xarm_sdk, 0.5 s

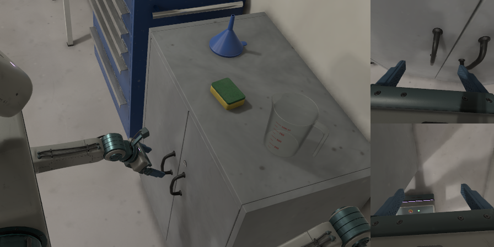R 724 -240 837, 0 0 -100, 0 -100 0, 110. L 525 344 595, 70 6 -71, 9 -100 0, 102. Camera 147 -521 1853, 32 59 -74, 93 -36 11
right.set_servo_cartesian([724.2, -239.8, 836.6, 180.0, 0.1, 0.0])
right.set_gripper_position(850)
left.set_servo_cartesian([524.6, 344.5, 595.0, 179.7, -44.8, 5.3])
left.set_gripper_position(790)

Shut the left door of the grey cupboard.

right.set_servo_cartesian([724.1, -239.8, 836.7, 180.0, 0.1, 0.0])
left.set_servo_cartesian([472.7, 340.6, 643.0, 179.7, -44.9, 5.3])
left.set_gripper_position(850)
